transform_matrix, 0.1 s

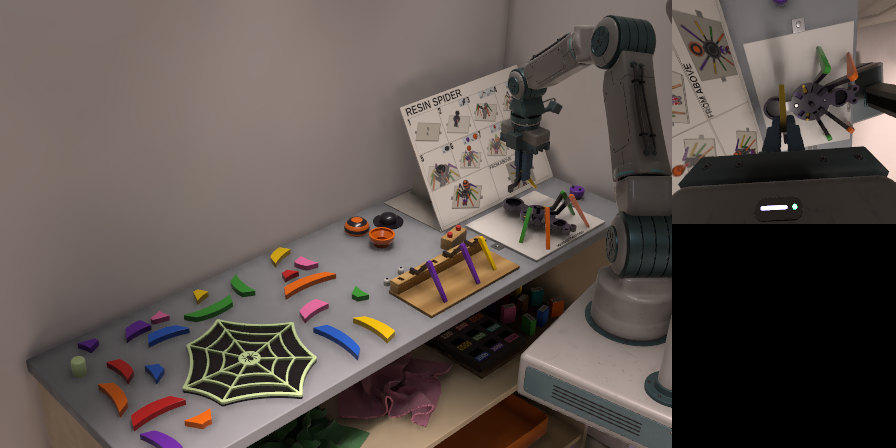R 482 -360 116, -5 -2 -100, -96 26 4, 8. Base. Camera -400 1453 1108, 54 -68 -50, -78 -62 0
matrix: -0.262 -0.964 -0.048 0.482 -0.965 0.263 -0.017 -0.360 0.029 0.041 -0.999 0.116; gripper: 0.008
base: 0.000 0.000 0.000

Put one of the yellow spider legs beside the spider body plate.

matrix: -0.029 -0.999 -0.017 0.452 -1.000 0.029 -0.010 -0.394 0.011 0.017 -1.000 0.114; gripper: 0.000
